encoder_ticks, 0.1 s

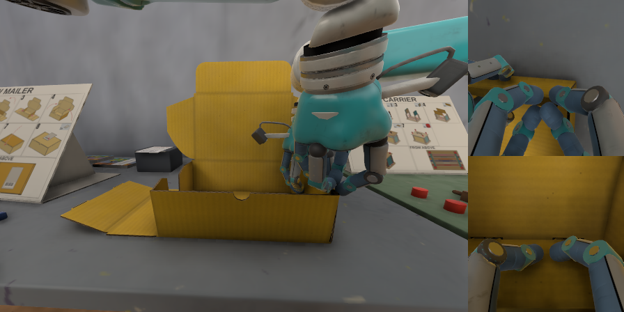R joints 88 47 -75 103 91 -88 122, 454 -136 37, 1 -3 -100, 68 -73 3, 11, tips 0 -12 120, 14 0 120, 0 12 119, -12 0 119. L joints 110 16 -81 104 -104 70 -25, 366 -128 86, 34 -28 -90, -76 -64 -9, 13, tips 0 13 123, 12 0 123, 0 -13 123, -2 0 116. Torso joints 320. Base. Head 0 12. Camera 170 0 163, 98 0 -21, 0 -100 0
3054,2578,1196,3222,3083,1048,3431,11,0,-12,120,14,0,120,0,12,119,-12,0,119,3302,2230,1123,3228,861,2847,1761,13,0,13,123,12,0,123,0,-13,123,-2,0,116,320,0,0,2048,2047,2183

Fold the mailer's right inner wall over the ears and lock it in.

3051,2577,1195,3219,3083,1050,3429,1,0,8,104,-18,0,93,0,-17,95,16,0,95,3294,2224,1111,3219,854,2844,1758,12,0,13,124,13,0,124,0,-13,124,-32,0,130,319,0,0,2048,2047,2184
